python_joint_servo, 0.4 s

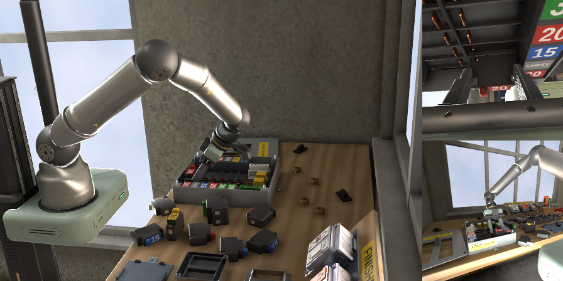R joints 6 50 48 107 -14 66 -131, 348 248 64, -58 0 -82, -1 -100 0, 57. Torso joints 549. Camera 779 -1079 703, -26 90 -36, 97 25 -7
arm.servo_j([0.103, 0.871, 0.834, 1.867, -0.252, 1.153, -2.290])
arm.gripper.move(0.057)
torso.move(0.549)

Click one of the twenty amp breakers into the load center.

arm.servo_j([0.061, 0.614, 0.823, 2.120, -0.383, 0.811, -2.134])
